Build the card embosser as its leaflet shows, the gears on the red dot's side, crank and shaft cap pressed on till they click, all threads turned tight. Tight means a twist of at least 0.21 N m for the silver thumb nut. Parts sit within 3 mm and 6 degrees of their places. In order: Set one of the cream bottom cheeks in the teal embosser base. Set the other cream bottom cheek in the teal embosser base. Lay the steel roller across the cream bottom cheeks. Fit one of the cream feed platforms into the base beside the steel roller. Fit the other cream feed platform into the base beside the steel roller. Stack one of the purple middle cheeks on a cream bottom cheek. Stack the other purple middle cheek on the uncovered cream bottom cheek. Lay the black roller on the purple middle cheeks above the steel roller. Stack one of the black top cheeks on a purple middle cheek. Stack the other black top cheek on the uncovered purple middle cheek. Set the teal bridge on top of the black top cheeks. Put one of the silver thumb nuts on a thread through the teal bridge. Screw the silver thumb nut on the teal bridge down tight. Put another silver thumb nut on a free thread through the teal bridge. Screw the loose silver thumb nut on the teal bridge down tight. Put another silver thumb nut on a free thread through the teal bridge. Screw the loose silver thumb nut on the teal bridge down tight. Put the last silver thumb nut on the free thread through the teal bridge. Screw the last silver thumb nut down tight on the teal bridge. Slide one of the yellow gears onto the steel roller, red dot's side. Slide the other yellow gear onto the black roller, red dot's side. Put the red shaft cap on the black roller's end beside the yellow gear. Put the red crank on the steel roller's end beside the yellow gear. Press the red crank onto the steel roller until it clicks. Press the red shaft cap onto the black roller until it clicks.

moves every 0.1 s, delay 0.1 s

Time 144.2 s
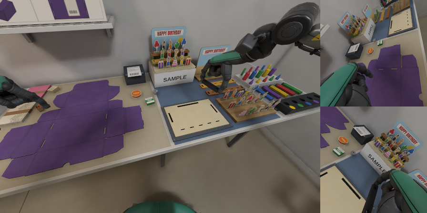C546 R547555335500600500452500588048t514504624i515589625m506545563r490542556l478542551e613527255 L410549294499600500435499424057t515502624i515404625m506456574r490460566l479461560e368531199 E500532

B506491489
hold
hold
hold
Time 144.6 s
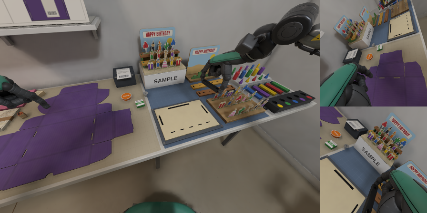C546 R548555335500600500452500588048t514504624i515589625m506545563r490542556l478542551e617527255 L410549294500600500435500424057t515502624i515404625m506456574r490460566l479461560e371532203 E500532

hold
hold
hold
hold
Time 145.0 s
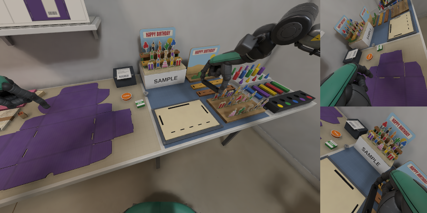C546 R547555335500600500452500588048t514504624i515589625m506545563r490542556l478542551e617527255 L410549294500600500435500424057t515502624i515404625m506456574r490460566l479461560e371531202 E500532

hold
hold
hold
Lt500501500i500499500m500500501
